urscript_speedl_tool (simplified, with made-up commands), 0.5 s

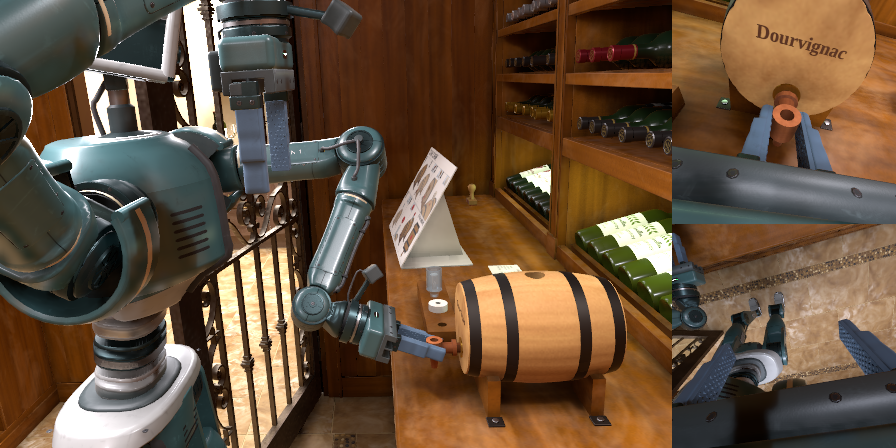R -71 82 532, 0 100 0, -8 0 -100, 110. L 132 424 784, 93 35 -7, -7 0 -100, 25. Base. Camera 502, -2 26 97, 100 6 0

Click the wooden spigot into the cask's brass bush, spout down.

right: speedl(in_tool([0.000, 0.000, 0.000, 0.00, 0.00, 0.00]), a=5)
right: rq_move(0)
left: speedl(in_tool([0.006, 0.000, 0.018, 0.00, 0.00, 0.00]), a=5)
left: rq_move(255)
set_base([0.000, 0.000, 0.000])
